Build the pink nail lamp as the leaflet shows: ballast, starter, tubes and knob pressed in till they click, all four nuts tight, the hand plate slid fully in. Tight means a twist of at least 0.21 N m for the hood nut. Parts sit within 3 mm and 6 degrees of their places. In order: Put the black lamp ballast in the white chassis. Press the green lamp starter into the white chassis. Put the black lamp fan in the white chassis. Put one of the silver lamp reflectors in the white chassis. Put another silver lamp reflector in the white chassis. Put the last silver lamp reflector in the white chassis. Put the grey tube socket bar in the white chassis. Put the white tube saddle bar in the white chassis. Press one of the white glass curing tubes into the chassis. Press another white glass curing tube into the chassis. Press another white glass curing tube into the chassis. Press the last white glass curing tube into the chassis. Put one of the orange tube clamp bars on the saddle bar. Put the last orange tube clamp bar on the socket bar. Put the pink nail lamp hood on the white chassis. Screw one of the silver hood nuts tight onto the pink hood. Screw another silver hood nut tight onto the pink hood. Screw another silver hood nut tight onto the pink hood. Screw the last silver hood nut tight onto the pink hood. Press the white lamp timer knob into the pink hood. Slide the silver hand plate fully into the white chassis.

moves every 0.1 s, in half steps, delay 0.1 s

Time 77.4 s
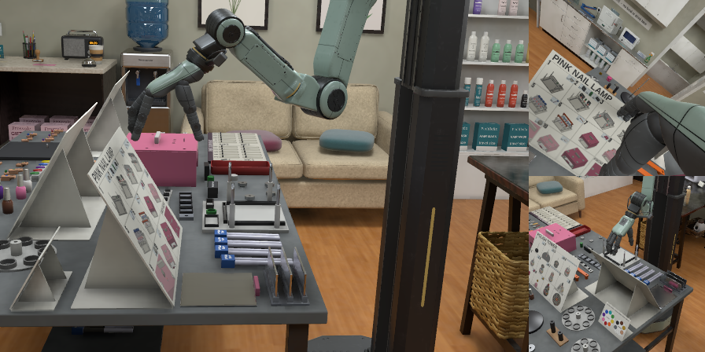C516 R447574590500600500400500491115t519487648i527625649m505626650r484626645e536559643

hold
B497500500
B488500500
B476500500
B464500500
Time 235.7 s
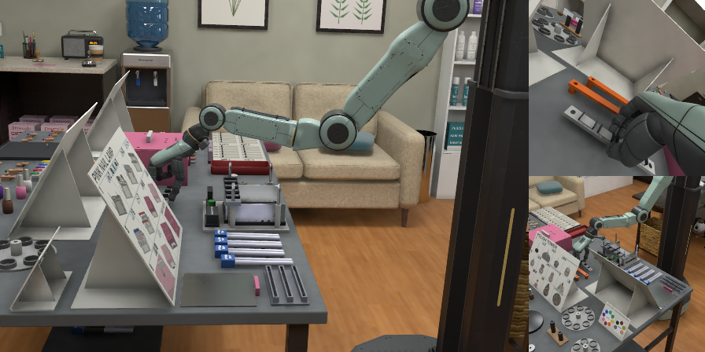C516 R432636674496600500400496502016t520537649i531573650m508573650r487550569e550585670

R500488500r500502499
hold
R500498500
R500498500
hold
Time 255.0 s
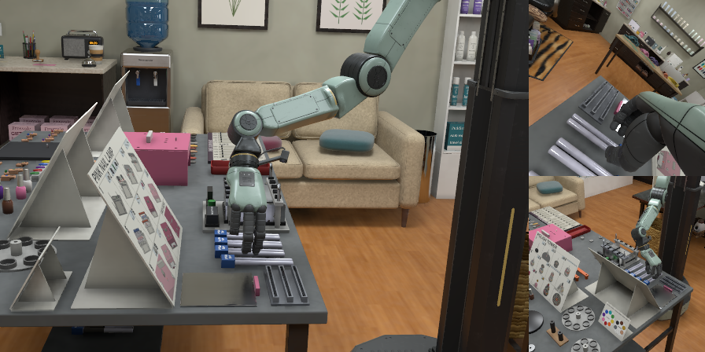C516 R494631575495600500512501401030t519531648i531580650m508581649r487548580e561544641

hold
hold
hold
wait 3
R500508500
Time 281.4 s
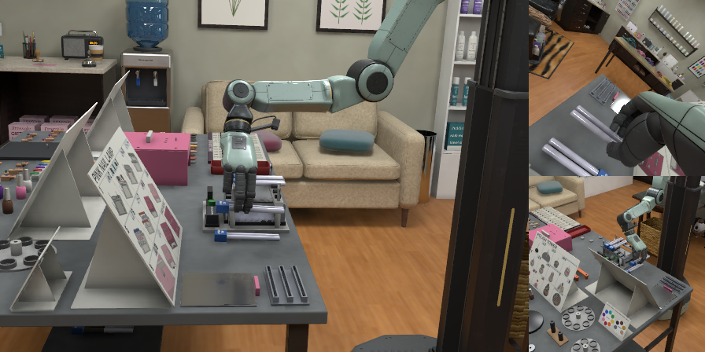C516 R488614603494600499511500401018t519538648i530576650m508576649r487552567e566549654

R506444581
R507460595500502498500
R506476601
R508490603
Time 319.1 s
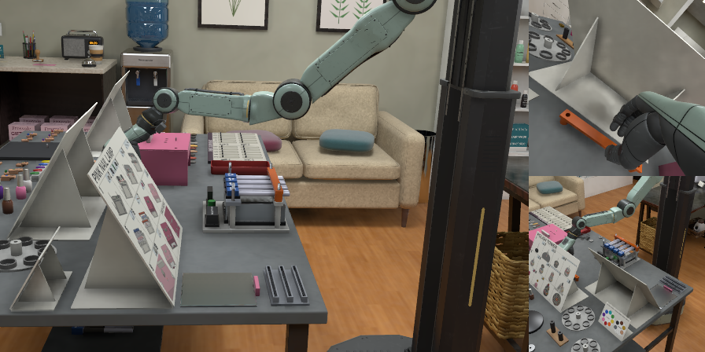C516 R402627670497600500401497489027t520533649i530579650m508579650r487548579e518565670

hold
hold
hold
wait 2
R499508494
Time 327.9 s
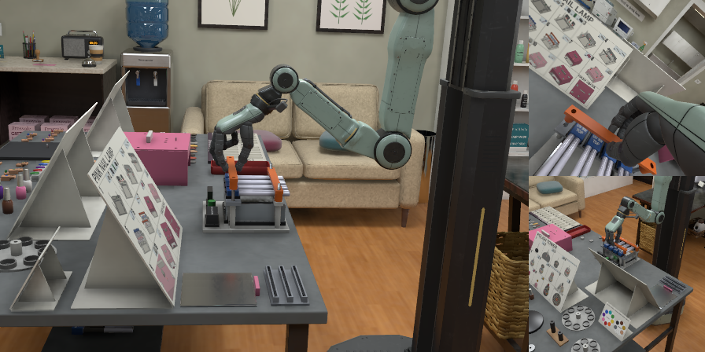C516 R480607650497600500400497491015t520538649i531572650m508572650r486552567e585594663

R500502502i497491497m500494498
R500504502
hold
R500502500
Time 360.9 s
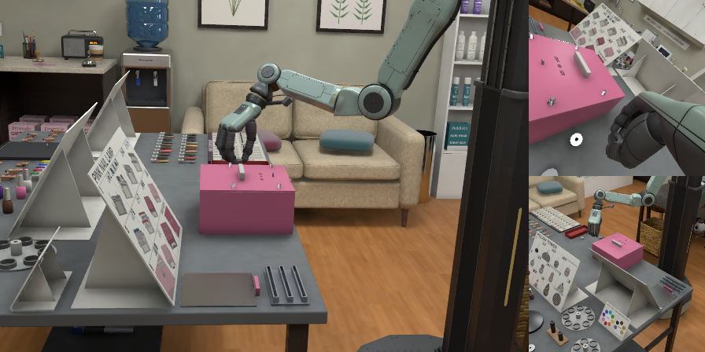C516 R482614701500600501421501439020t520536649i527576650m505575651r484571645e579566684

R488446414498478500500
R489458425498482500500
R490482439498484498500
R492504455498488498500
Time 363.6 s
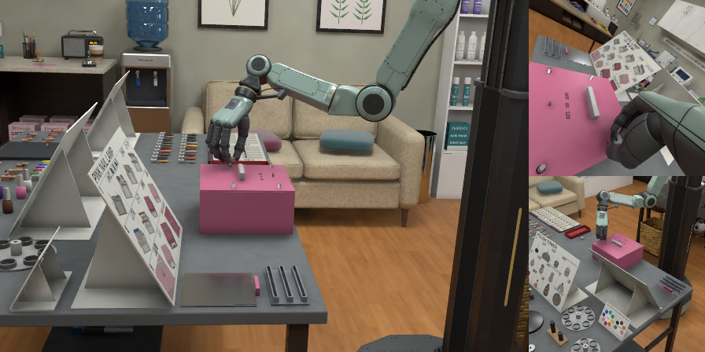C516 R478607675498600500436499423021t520536648i527576649m505576650r484571645e575566678

R504502500
hold
R502502502
R500502504
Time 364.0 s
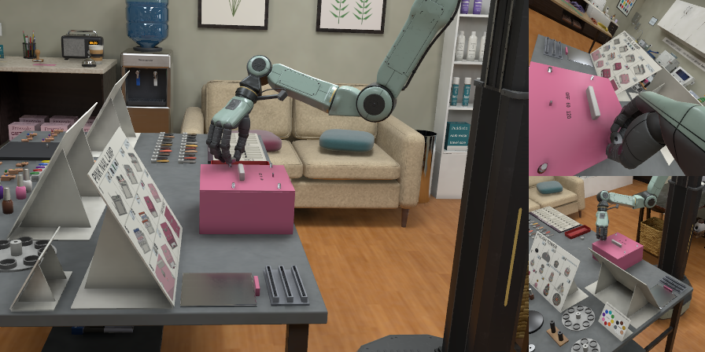C516 R478608676498600500436499423021t519536648i527576649m505576650r484571645e576566677

R498500502
R498500500t501512497i500493498m500494498
R500502498
R500504498
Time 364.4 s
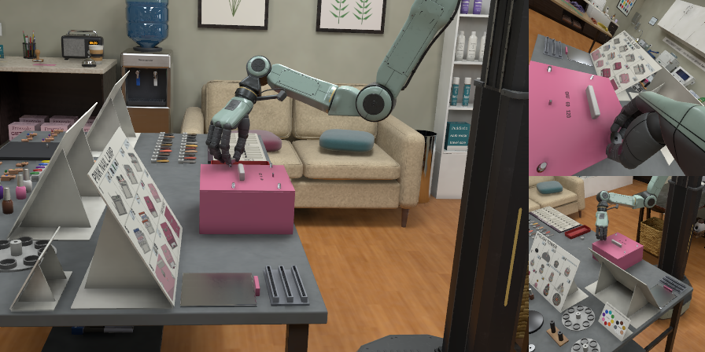C516 R478608676498600500436499423021t519536648i528576649m505576650r484571645e576566678

R500506500
R502506500t501510498i499495499
R502504500t501509498m501495498
Rt501510497
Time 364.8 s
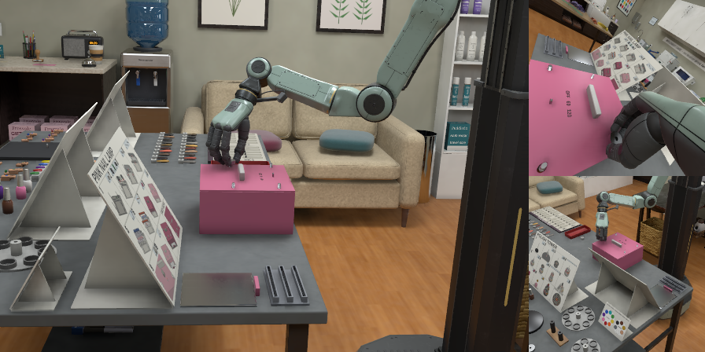C516 R478609676498600500436499423021t519536648i527577650m505576650r484571645e576566677

Rt501511497i500493498m501494498
Rt501513497i500492498
R500502500m500493498
R498502500500500498500t501511497i499493498m500494498
R494502499500504496500t501510497i499494498m500495498
R494502499500522496500t501508498i500495499
R496500500500542500500t501508498i500496499
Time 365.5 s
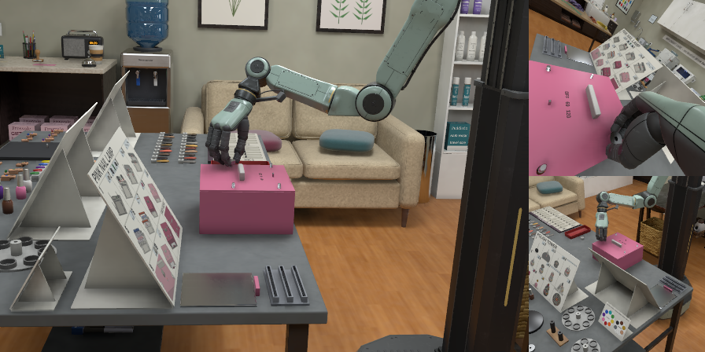C516 R478609675500600500430500428021t520535648i527576649m505575650r484571645e576566677

R498500500500550502500t500510498
R498500500500550500500m500496499
R498500502502548500500
R498502502502546502500t500509498
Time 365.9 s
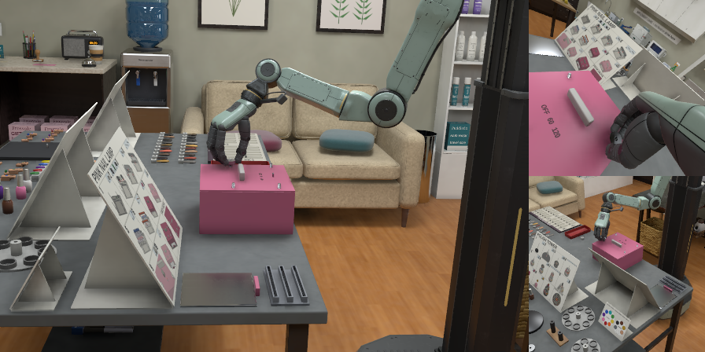C516 R478609675501600500411500455021t520535649i527576650m505575650r484571645e583569674

R498502502500544502500t500508498
R498500502500542500500m501497499
R498502502502542500500t500507498i499497499
R498502500502540500500t500505499i500498499m500498499
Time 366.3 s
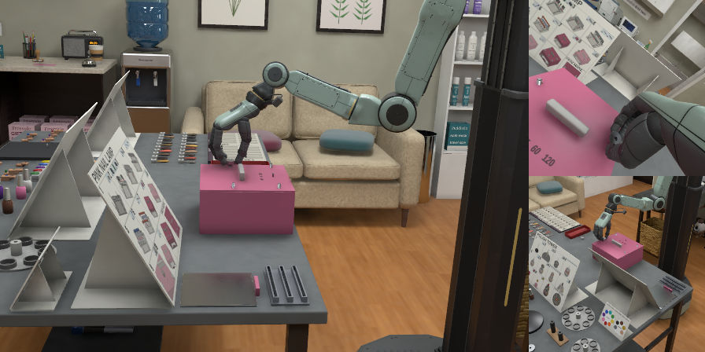C516 R478609675500600500401500488021t520535649i527576650m505575650r484571645e589571670

R500500500500540500500t500502500i500499500m499499500
R500500502500536500500t500501500i500501500m499500500
R500502502500522500500t501500500m500501500r500501500
R500502500t500499500i500501500r500502500
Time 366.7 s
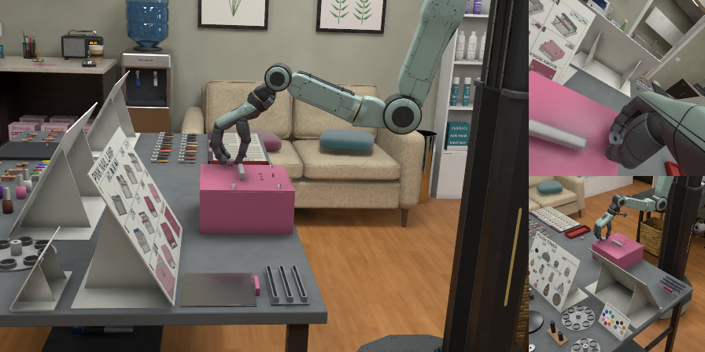C516 R477609676500600500401500516023t520534649i527578650m505576650r484571645e591572668

Ri500501500m500502500
Rt500497500i500503500m500503500r500504500
Rt500496500i500506500m500506500r500507500
Ri500504501r500509500
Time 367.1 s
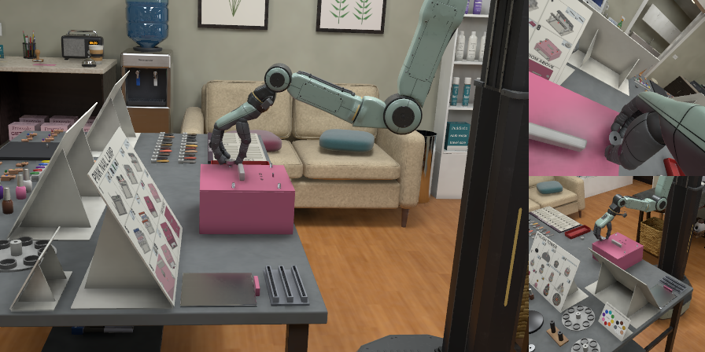C516 R477609676500600500402500517028t520532649i527580650m505578650r484575645e591572668

Rr500507500
Ri500499500
R494498501
R488498503
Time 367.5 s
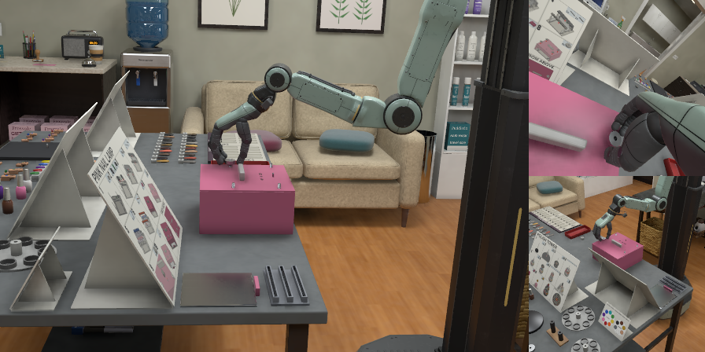C516 R477609676500600500401500517034t520529649i527583650m505583650r483583645e591572668

R484498496
R485500490t500501500
R485500488t500504499
R485500488
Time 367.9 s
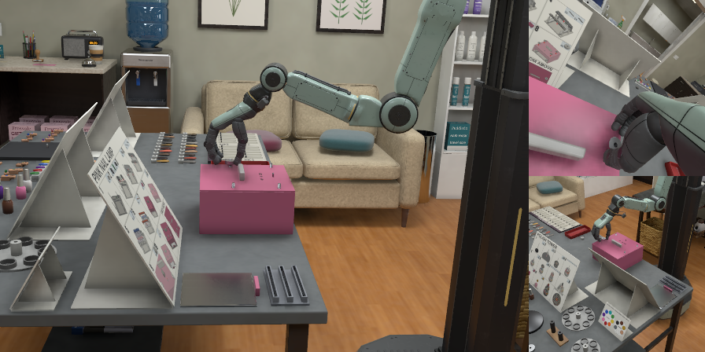C516 R474609674501600500401501517038t519525650i527582650m505583650r483583645e588571668

R483498492t500507499
R482498496t501509499
R480498500t500511498
R480498504t499512498
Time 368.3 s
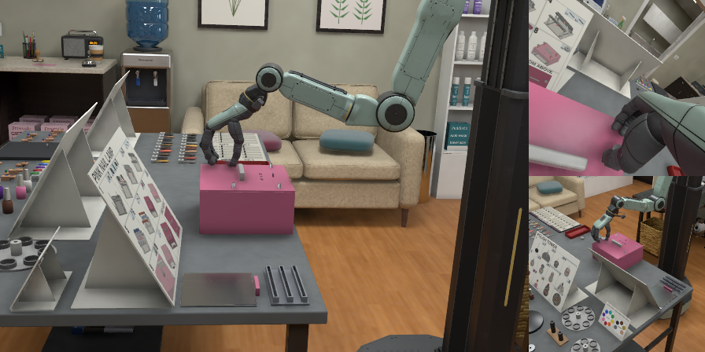C516 R471609673501600500402501517039t521524650i527582650m505583650r483583645e586570667

R481498508t497512498
R485500513t495509498
R488500517t494505499
R492500517t493501500
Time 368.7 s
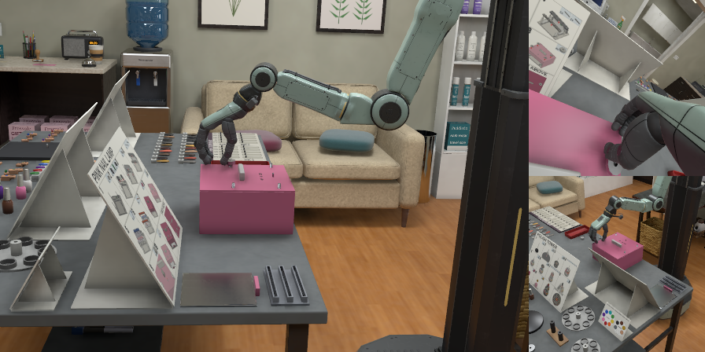C516 R468609674500600500402500517026t523537647i527582650m505583650r483583645e582569668

R496502518t493497500
R500502518t495494501
R504500518t498493501
R509502515t499492501
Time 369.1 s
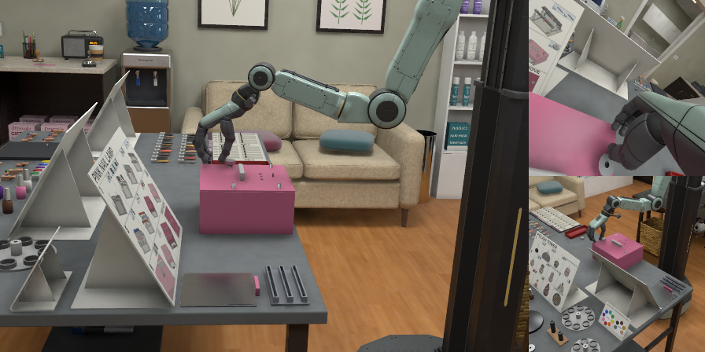C516 R466609678500600500402500517025t517538647i527582650m505583650r483583645e581569669

R513502513t499490502
R515502511t500489502
R518502506t502490502
R518504502t503490501
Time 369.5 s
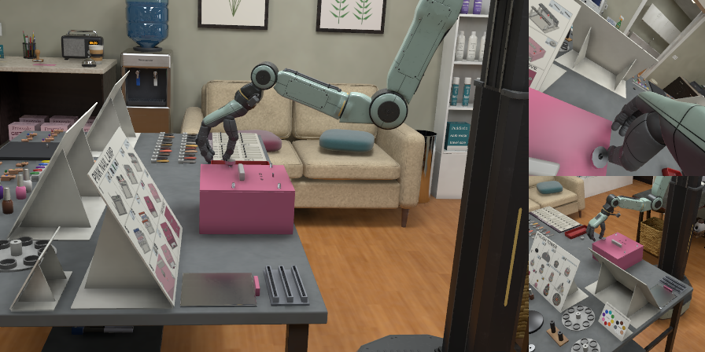C516 R469609681500600500402500517030t516533648i527582650m505583650r483583645e582569670

R518502498t504491501
R519502494t505492501
R517502492t506495501
R515500487t506497501
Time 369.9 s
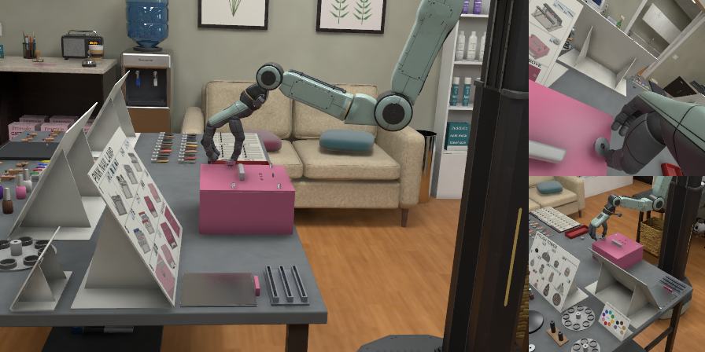C516 R472609681500600500401500517038t516525649i527582650m505583650r483583645e586570669

R511500485t505500501
R508500483t505502500
R504500482t502504500
R500500484t502505500
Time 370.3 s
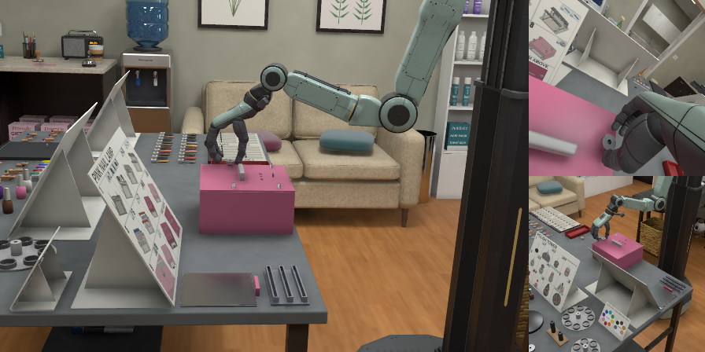C516 R475609678500600500401500517040t521523649i527582650m505583650r483583645e588571668

R498500484t501506500
R494500483t501507499
R489500487t500507499
R487500491t499507499
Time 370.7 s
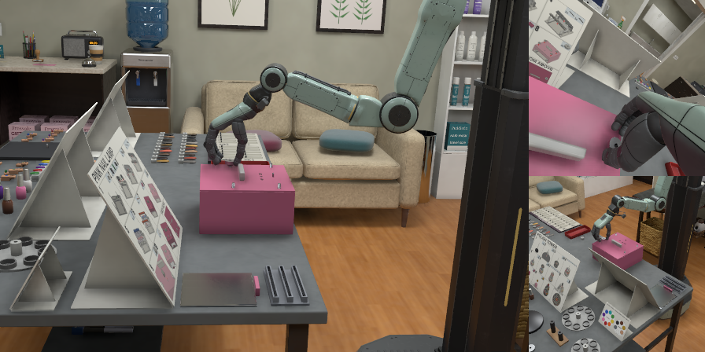C516 R474609674500600500401500517037t522526650i527582650m505583650r483583645e588571668

R485500492t499507499
R482500496t498508498
R480500500t498509498
R480498504t497509498
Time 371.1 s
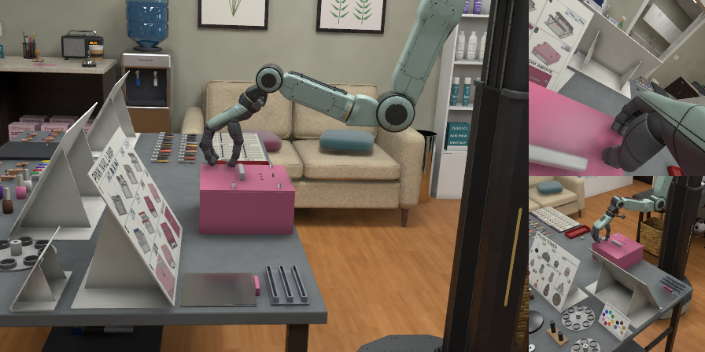C516 R471609672501600500401501517036t523527649i527582650m505583650r483583645e586570667

R481498510t495508498
R485500515
R490500517t493503499
R494500518t493499500
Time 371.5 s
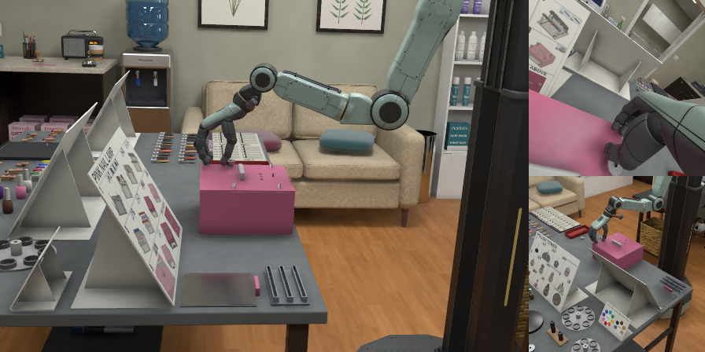C516 R467609674500600500402500517027t523536647i527582650m505583650r483583645e582569668

R498500520t493497501
R502502520t494494501
R506504519t495493501
R508504517t496491502
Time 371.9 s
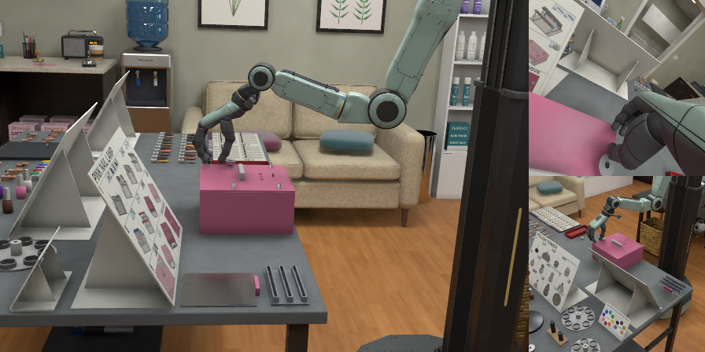C516 R466609678500600499402500517026t518538647i527582650m505583650r483583645e581569669

R513504515t498490502
R517504514t499489502
R519504508t501489502
R520504504t502489501
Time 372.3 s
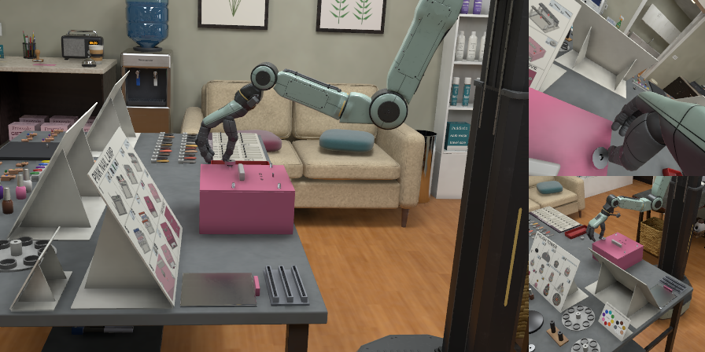C516 R468609681500600500402500517030t515533648i527582650m505583650r483583645e582569670

R520502500t504490501
R520502496t505493501
R517502492t506496501
R515502489t506499500
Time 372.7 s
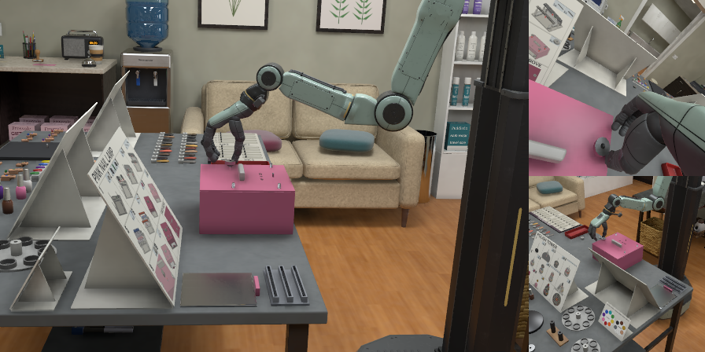C516 R473609681500600500401500517040t517523649i527582650m505583650r483583645e586570669

R511502487t504502500
R508502485t504504500
R504500484t503505500
R501500486t502506499
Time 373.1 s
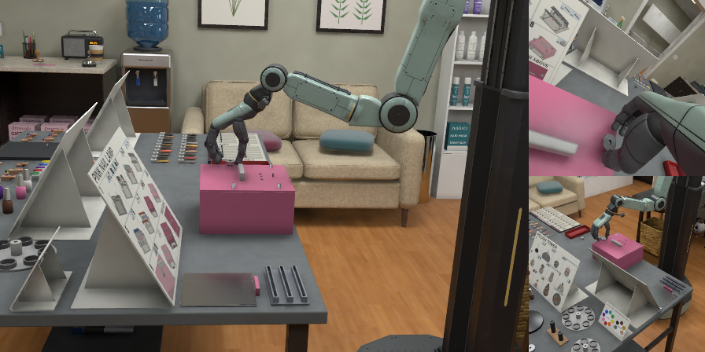C516 R475610678500600500401500517040t521523649i527582650m505583650r483583645e589571668

R499500490t501507499
Rt500507499
Rt501507499
Rt501508499
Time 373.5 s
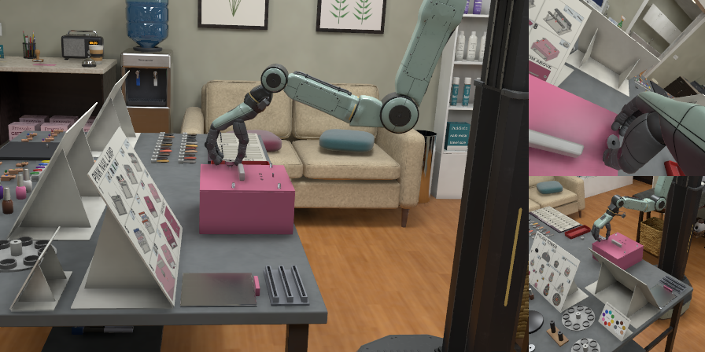C516 R475610676500600500401500517037t520526649i527582650m505583650r483583645e589571668

Rt501509499
R495498493
R491498489t501509499
R487498487t501510499
R485498488t501511498
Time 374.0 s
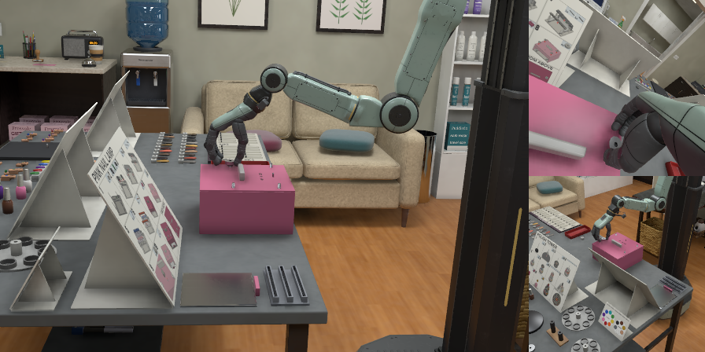C516 R475610674501600500401501517037t519526649i527582650m505583650r483583645e589571668

R481500492
R478500498t500511498
R480498502
R481498506t497509498
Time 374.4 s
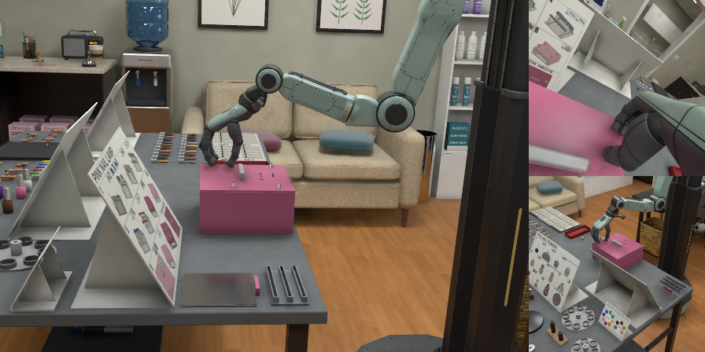C516 R471610672500600500401501517032t523531649i527582650m505583650r483583645e586570667

R483500510t496506498
R487500513t495503499
R490500515t494499500
R492502517t494496501
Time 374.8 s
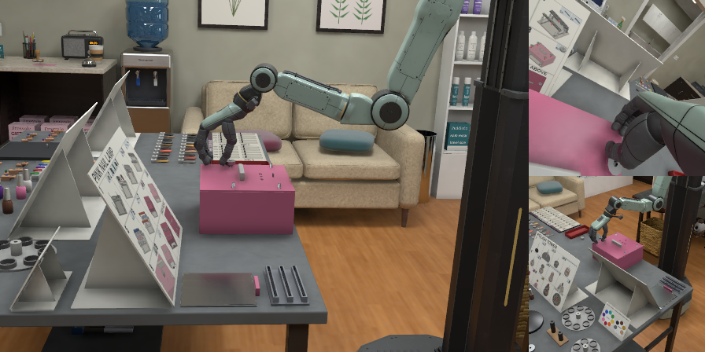C516 R468609674500600500402500517024t523539647i527582650m505583650r483583645e582569668

R496502520t494494501
R500502520t495492501
R504502518t497491501
R510502517t498490502
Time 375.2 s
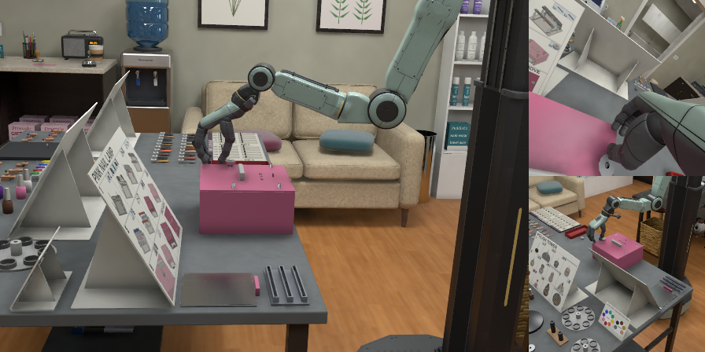C516 R466609678500600499402500517026t518537647i527582650m505583650r483583645e581569669

R515504515t498490502
R517504514t499489502
R519504508t500488502
R520504504t502488502
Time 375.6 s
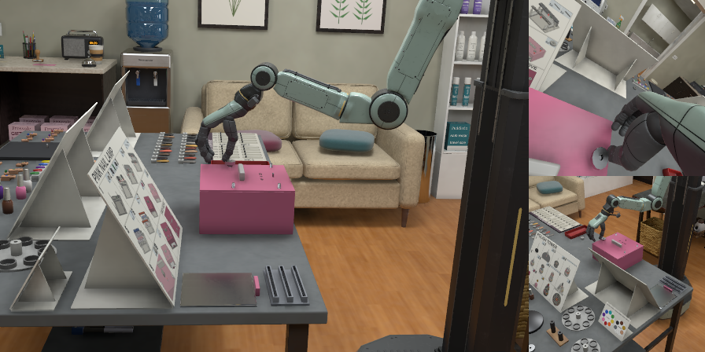C516 R468609681500600500402500517030t516533648i527582650m505583650r483583645e582569670

R520504498
R520504496t505492501
R519504492t506495501
R515502489t506498500
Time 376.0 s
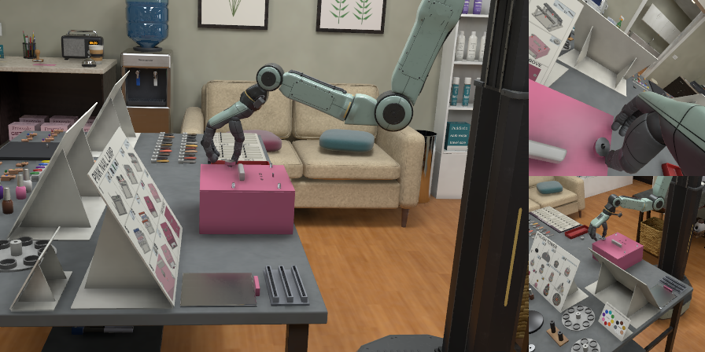C516 R472610681500600500401500517040t516523649i527582650m505583650r483583645e586570669

R511500487t505502500
R507500487t503504499
R504500484t502505499
R502500484t502506499
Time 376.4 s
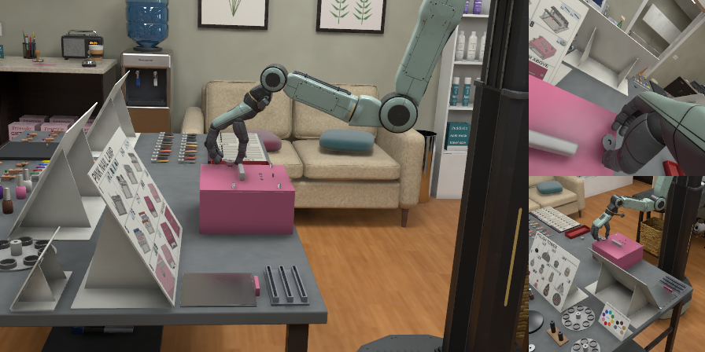C516 R475610678500600500401500517040t521523649i527582650m505583650r483583645e589571668

R498500484t501506499
R493502485t501506500
R489500487t500507500
R485500488t500508499
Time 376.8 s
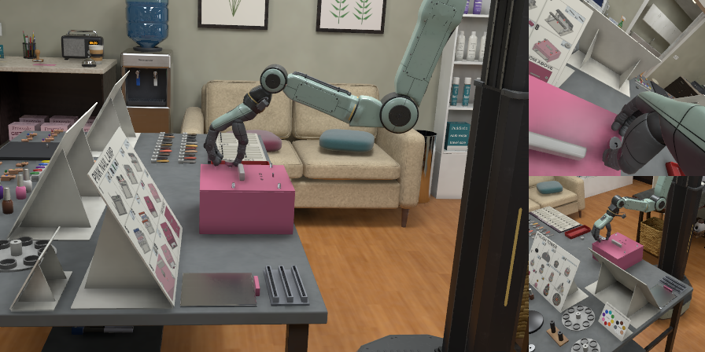C516 R474610674500600500401500517038t521525649i527582650m505583650r483583645e589571668

R483500492t500508499
R482500496t499509499
R482500500
R481500506t497509498
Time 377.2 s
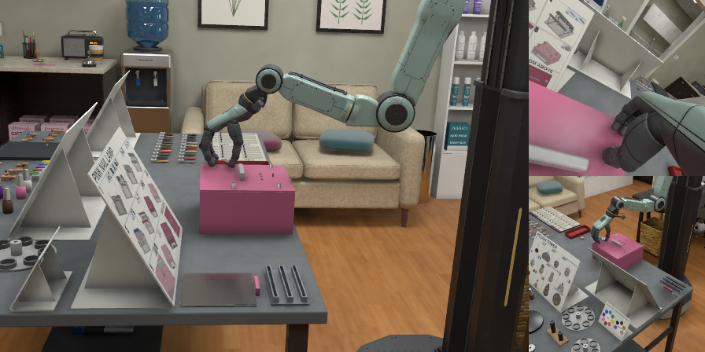C516 R471610672500600500401501517035t523528649i527582650m505583650r483583645e586570667

R483500510
R485500515t495506498
R488500517t494503499
R492500519t493499500
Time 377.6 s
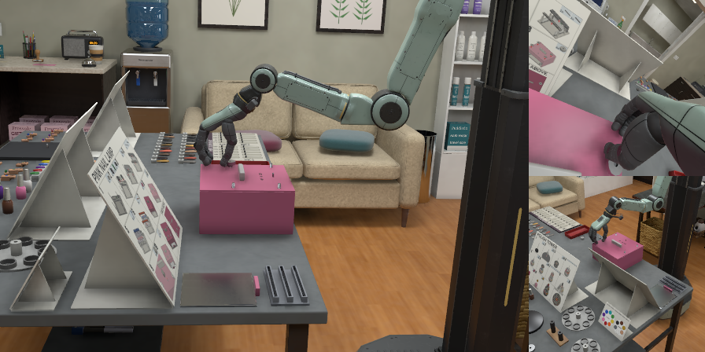C516 R467610674500600500402500517027t523536647i527582650m505583650r483583645e583569668

R498502520t493497501
R502502520t494494501
R506502521t495492501
R508504519t496490501
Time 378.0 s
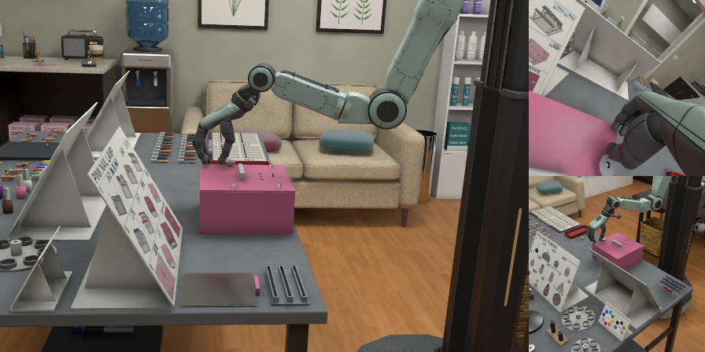C516 R466610678500600500402500517025t518538647i527582650m505583650r483583645e581569669

R513504515t497490502
R517504512t499489502
R519504508t500489502
R520504504t502489502
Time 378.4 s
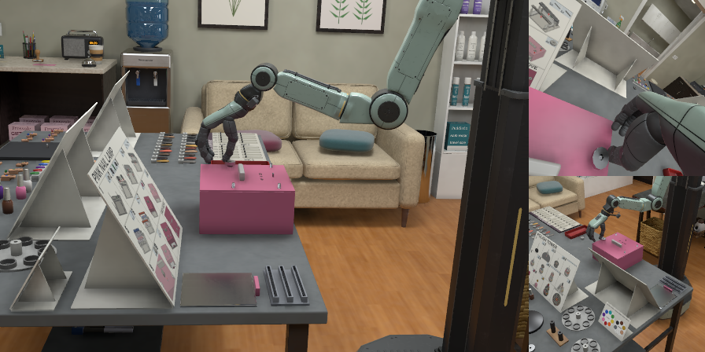C516 R468610681500600500402500517030t515533648i527582650m505583650r483583645e582569670

R520504500t504490501
R520504496t505493501
R519502492t506496501
R515502489t506499501
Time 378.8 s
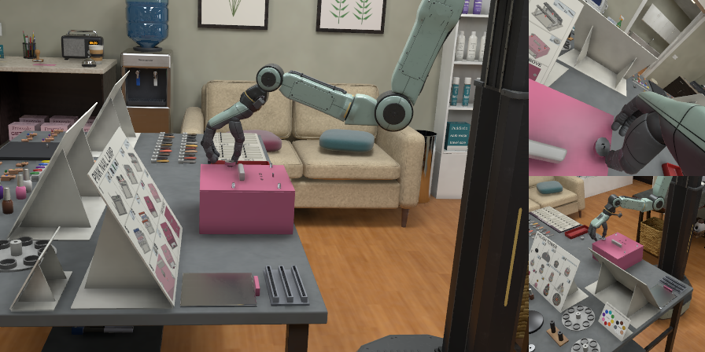C516 R472610681500600500401500517039t515524649i527582650m505583650r483583645e586570669

R511502487t505502500
R507502487t504504499
R504500484t503505499
R502500484t503506499
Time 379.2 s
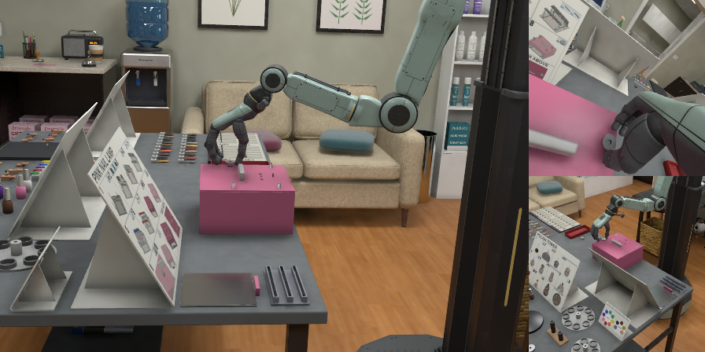C516 R475610677500600500401500517039t520524649i527582650m505583650r483583645e589571668

R499500490t502506499
Rt501506499
Rt501507499
hold
Rt500508500
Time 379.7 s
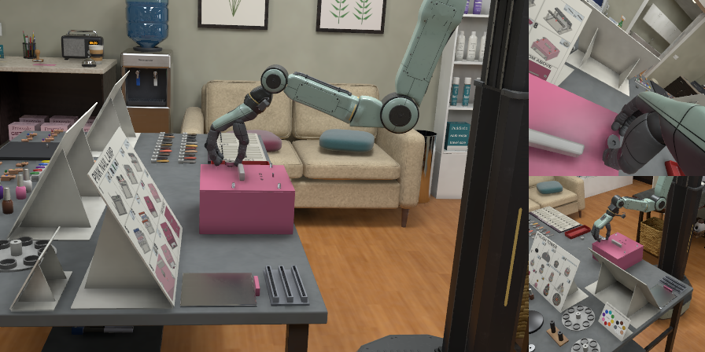C516 R475610676500600500401500517037t521526649i527582650m505583650r483583645e589571668

R495500493t500508499
R491500487t500509499
R487500487t501509499
R485500490t501510499
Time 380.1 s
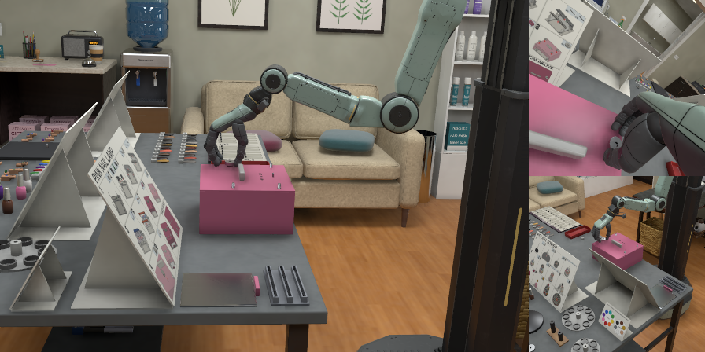C516 R475610674501600500401501517037t519526649i527582650m505583650r483583645e589571668

R481500492
R478500496t500511498
R480500502t499512498
R481500506
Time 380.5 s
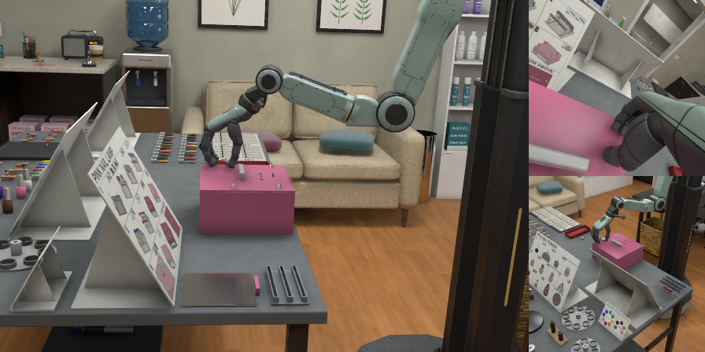C516 R471610672501600500401501517033t523530649i527582650m505583650r483583645e586570667

R483500510t496507498
R487500515t495503499
R490500517t494500499
R492502517t494497500
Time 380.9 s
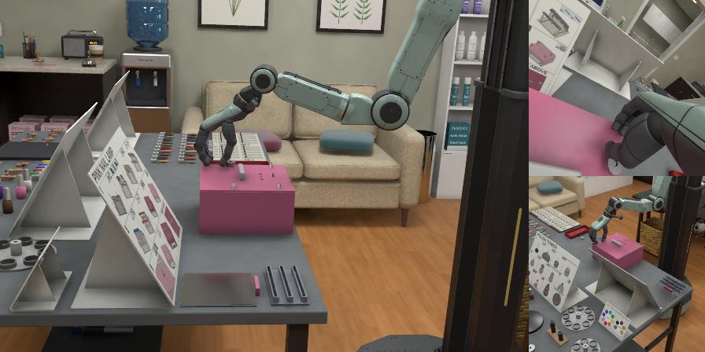C516 R468610674500600500402500517024t523539647i527582650m505583650r483583645e583569668

R496502518t494494500
R500502520t495492501
R504502520t495491501
R508502519t496490502
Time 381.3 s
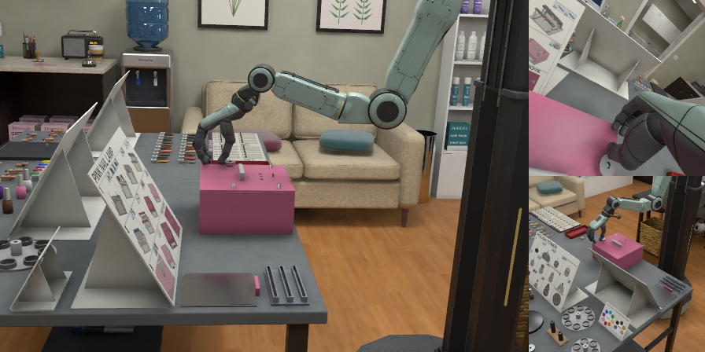C516 R466610677500600500402500517025t519538647i527582650m505583650r483583645e581569669

R515504515t497489502
R517504512t498488502
R519504508t500488502
R520504504t502488502
